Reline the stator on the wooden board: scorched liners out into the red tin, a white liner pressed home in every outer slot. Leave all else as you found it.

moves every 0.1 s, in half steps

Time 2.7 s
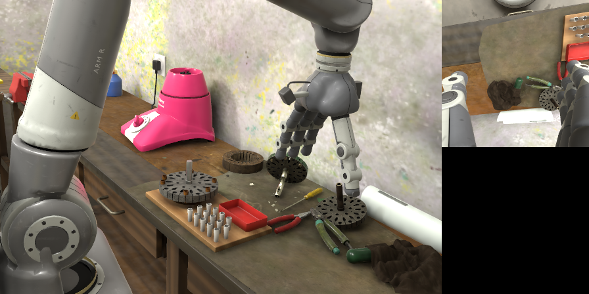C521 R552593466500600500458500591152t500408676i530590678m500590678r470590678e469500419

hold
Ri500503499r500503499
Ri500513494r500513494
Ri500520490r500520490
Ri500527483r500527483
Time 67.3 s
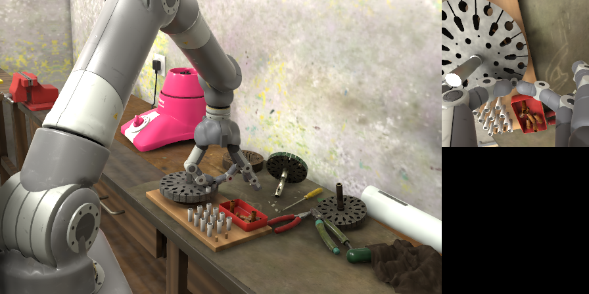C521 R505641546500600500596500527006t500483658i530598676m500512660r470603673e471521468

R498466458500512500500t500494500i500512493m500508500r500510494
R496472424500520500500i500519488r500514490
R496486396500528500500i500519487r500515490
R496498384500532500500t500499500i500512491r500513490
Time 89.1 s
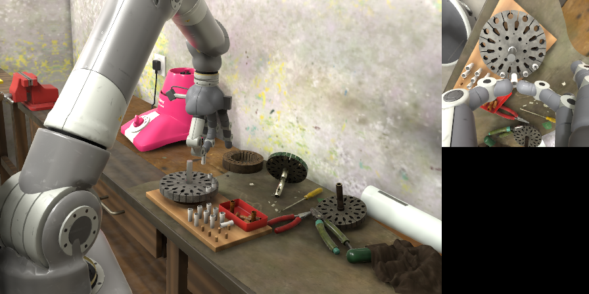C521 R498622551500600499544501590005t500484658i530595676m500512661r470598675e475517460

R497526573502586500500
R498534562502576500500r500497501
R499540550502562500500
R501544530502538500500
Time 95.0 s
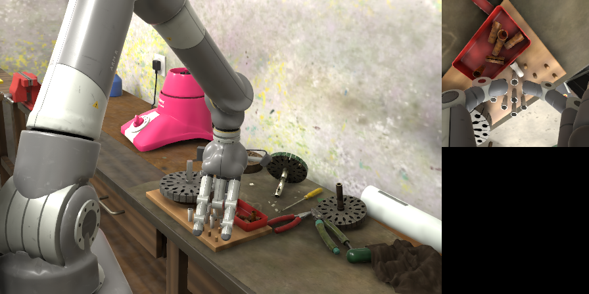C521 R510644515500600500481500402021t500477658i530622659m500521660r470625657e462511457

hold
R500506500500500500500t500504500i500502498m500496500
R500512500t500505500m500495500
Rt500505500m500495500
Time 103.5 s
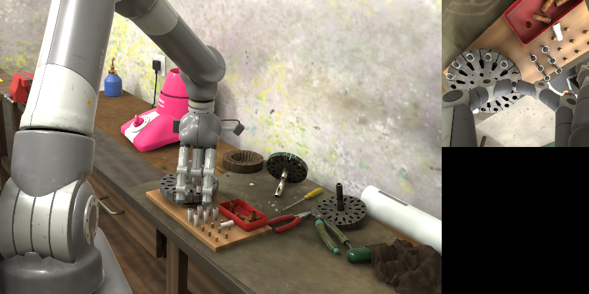C521 R496635535500600500491500400004t500483658i530601674m500511660r470599675e452514463

hold
Ri500496502r500498501
hold
R500500500
R500504500
R500510500
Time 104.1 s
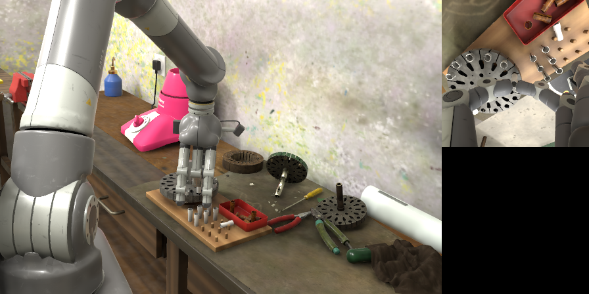C521 R496636535500600500491500400004t500483658i530597676m500511660r470597676e452514463

R500512500
R500512500
R500510500
R500510500
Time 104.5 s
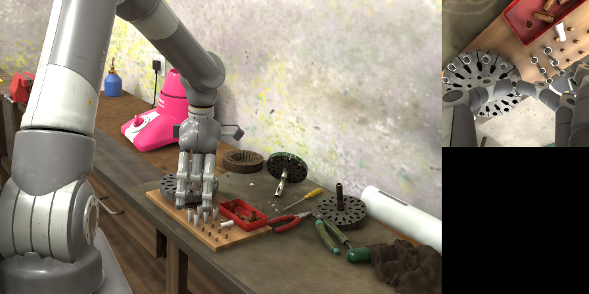C521 R496638535500600500491500400004t500483658i530597676m500511660r470597676e452515464

R500510500
R500510498
R500510498
R500510500
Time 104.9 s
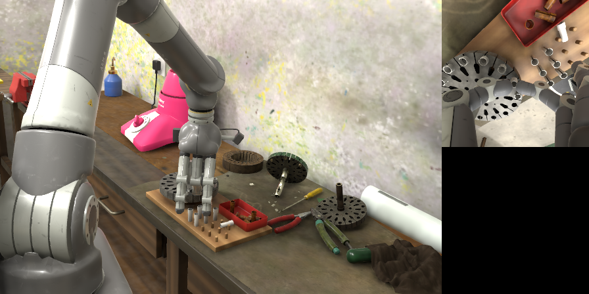C521 R495641535500600500491500400004t500483658i530597676m500511660r470597676e452515465

R500512500
R500512500
R500512498
R500516500
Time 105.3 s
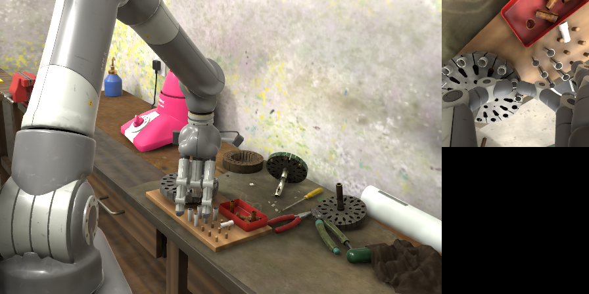C521 R495642535500600501491501400005t500484657i530597676m500512659r470597676e453516466

R500518500
R500500500
hold
hold
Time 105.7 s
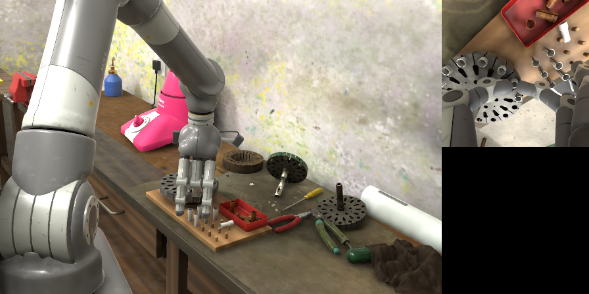C521 R495642535500600500491500400005t500484657i530597676m500512659r470597676e453516466

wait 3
R500500500t500503499m500495498
R500498500t500501500m500499500
R500496500t500499500m500501500
R502492498t500497500m500503500
R513478485500502500500t500495500m500505500
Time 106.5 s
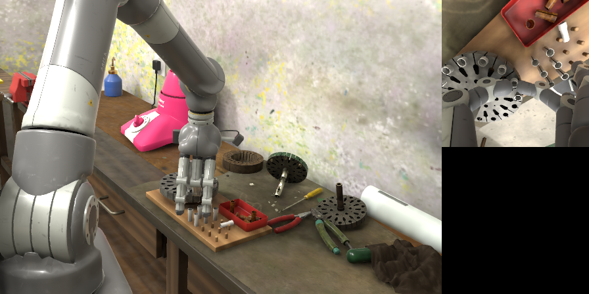C521 R496641535500600500491500400006t500483658i530597676m500512660r470597676e452516465

R525470467500506500500t500494500i500513493m500508500r500512493
R541488446500512502500t500496500i500517490r500519488
R548514433500514502500i500516490r500520487
R539534448500510500500i500514490r500515489
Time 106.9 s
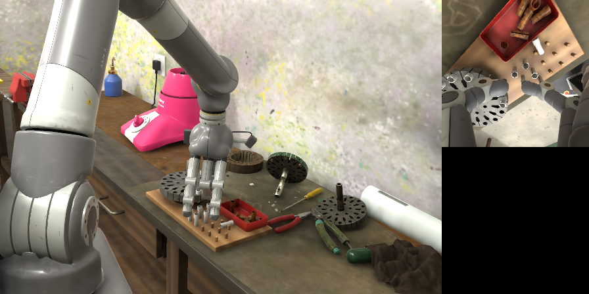C521 R504639524500600501483500401019t500478658i530611667m500520660r470614665e455512460

R519538472500506500500i500512490r500509492
R505526491i500509493r500506495
R502508498
Ri500503498
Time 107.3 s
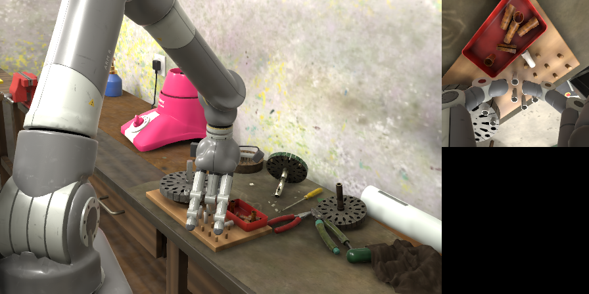C521 R506644520500600501480500402020t500477658i530624658m500520660r470625657e457513461

hold
R500502500t500504500m500496500
R500506500t500505500m500495500
R500512498
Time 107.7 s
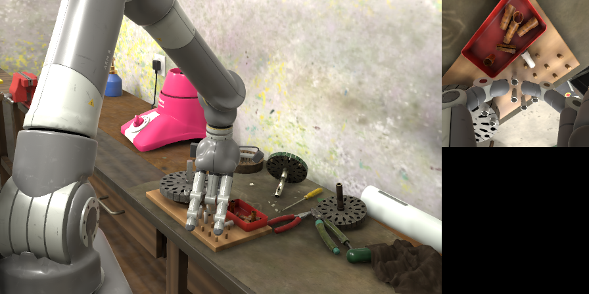C521 R506645520500600501480500402014t500480658i530623658m500518660r470625657e457513461

Rt500504500m500495500
Rt500503500m500495500
R500500500t500503500m500495500
Rt500504500m500495500
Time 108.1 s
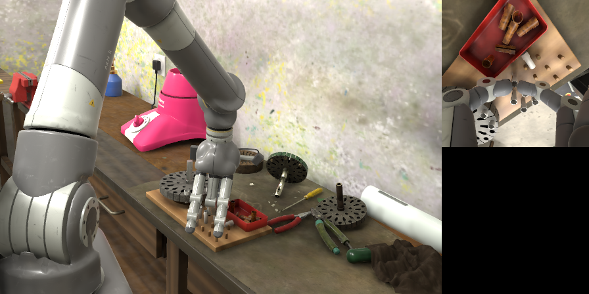C521 R506646520500600501480501402006t500483658i530623659m500512660r470625657e457514462

Rt500500499m500499500
R500496498t500501498i500500499m500497498r500499501
R500476500t500503497i500497503m500494496r500495504
R496450502t500504498i500493506m500493496r500491508
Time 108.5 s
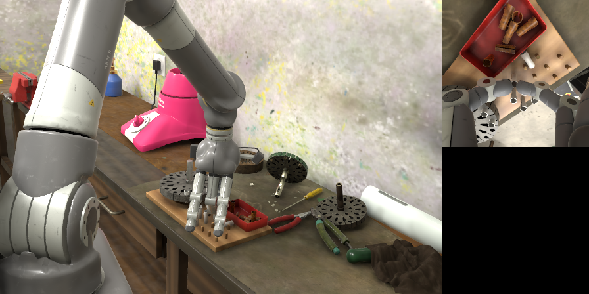C521 R506644520500600500480500402005t500483658i530620661m500512660r470623659e457513461

R477434514500494500500t500504498i500492506
R454434527498488500500t500505497i500492506m500492496r500492506
R434454541498484498500i500493505r500492506
R420478548500482500500i500493505r500492505
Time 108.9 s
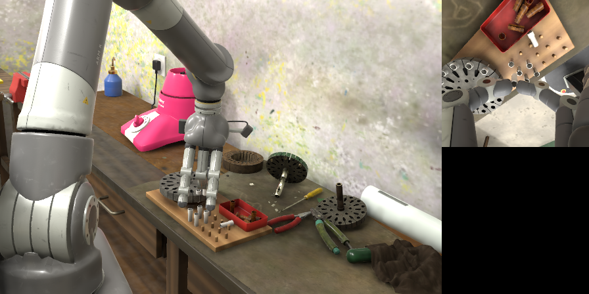C521 R497631526500600500488500401005t500483658i530611668m500511660r470613667e452509455

R422496548500482500500r500493505
R432508541500482500500
R453518529500488500500i500500499r500496503
R474524517500494502500i500501499r500501499
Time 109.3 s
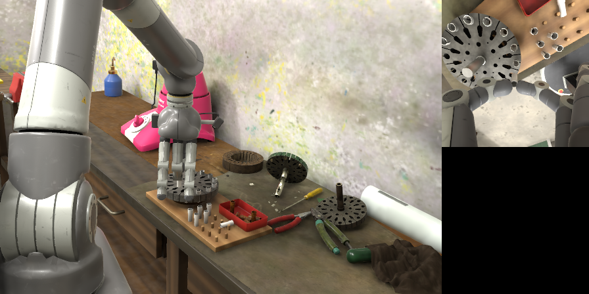C521 R483632534501600500500500400005t500483658i530606672m500511660r470606672e447511458

R489520507i500501499
R496510502i500495503
R500502500
hold
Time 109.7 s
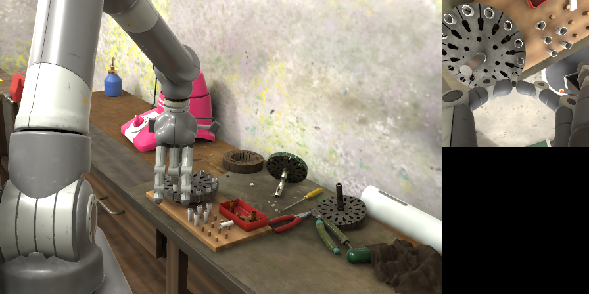C521 R481635535500600500501500400004t500483658i530603673m500511660r470604673e447512460

hold
hold
R500500498
R500506498
R500510500
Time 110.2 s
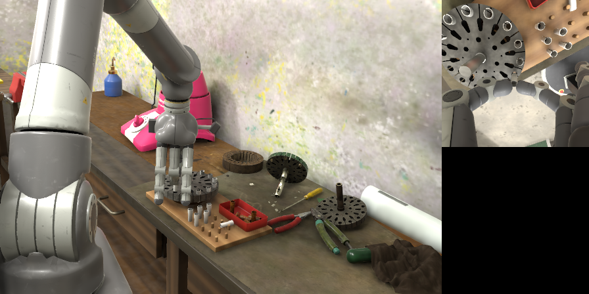C521 R481635535500600500501500400004t500483658i530602674m500511660r470603673e447512460

R500510500
R500510500
R500512498
R500512498
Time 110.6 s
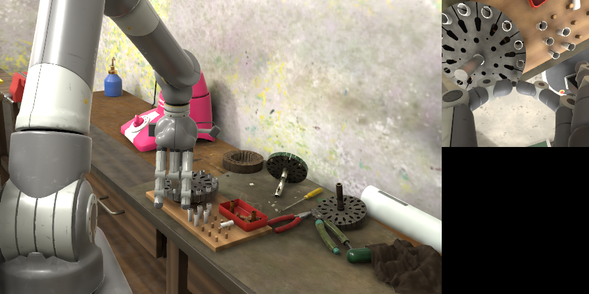C521 R481638535500600500501500400004t500483658i530602674m500511660r470603673e447512461

R500510500
R500510500
R500512500
R500510498
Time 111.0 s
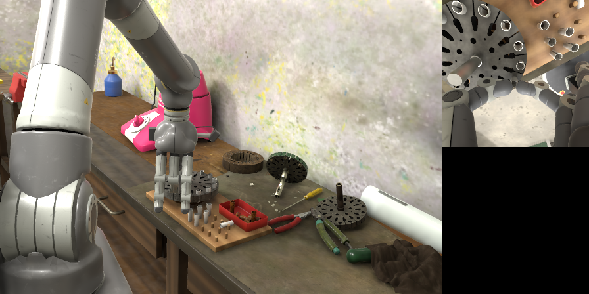C521 R481641535500600500501500400004t500483658i530602674m500511660r470603673e448513463

R502510500
R502510500
R500512500
R500516498
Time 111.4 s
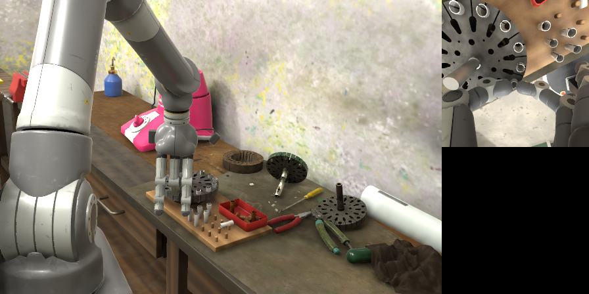C521 R481642535500600500501500400005t500483657i530602674m500512659r470603673e448514463

R500518498
R500500500
hold
hold
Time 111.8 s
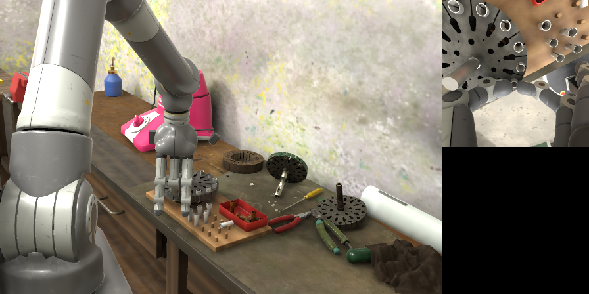C521 R481642535500600500501500400005t500483657i530602674m500512659r470603673e448514463

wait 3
R500500500t500503499m500494498r500503498
R500498500t500501500m500498500r500501499
R500496500t500499500m500501500r500501500
R500490500t500498500m500503500
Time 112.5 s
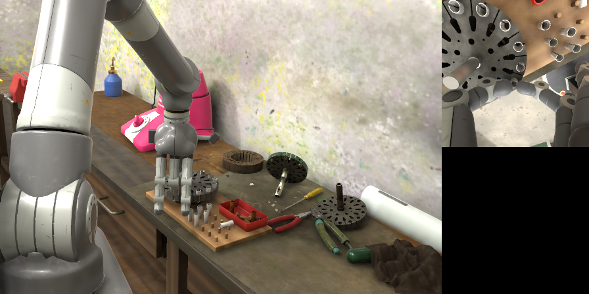C521 R481641535500600500501500400005t500483657i530602674m500511660r470602674e448514463

R502468500t500496500m500504500
R508446495500496498500t500497500i500510493m500506500r500511493
R536450474500480500500i500513491r500513491
R568468455498464500500i500514490r500515489
